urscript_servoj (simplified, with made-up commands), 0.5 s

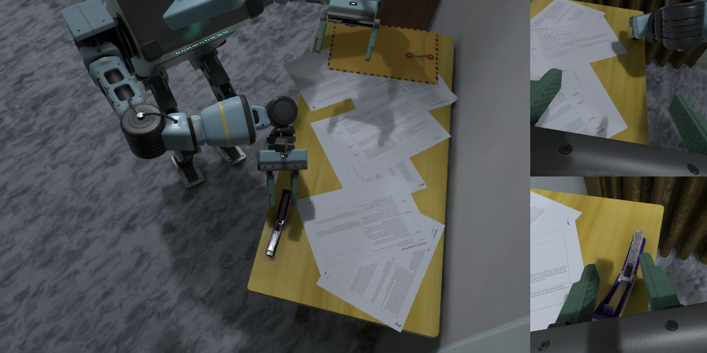R joints 134 6 -92 81 -141 101 89, 700 -59 87, 72 -42 -55, -41 -90 14, 42. L joints 98 62 -14 127 -86 77 7, 502 239 241, 60 -63 -50, -75 -65 -7, 110. Torso joints 195. Camera 1049 -322 986, -41 25 -87, 53 85 0
right: servoj([2.3400, 0.1132, -1.6136, 1.4100, -2.4589, 1.7652, 1.5599])
right: rq_move(157)
left: servoj([1.7024, 1.0818, -0.2499, 2.2149, -1.4951, 1.3402, 0.1159])
left: rq_move(0)
set_torso([0.195])

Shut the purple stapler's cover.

right: servoj([2.4284, -0.1221, -1.7868, 1.1494, -2.3149, 1.9102, 1.8849])
left: servoj([1.7059, 1.0809, -0.2507, 2.2141, -1.4947, 1.3420, 0.1165])
set_torso([0.194])
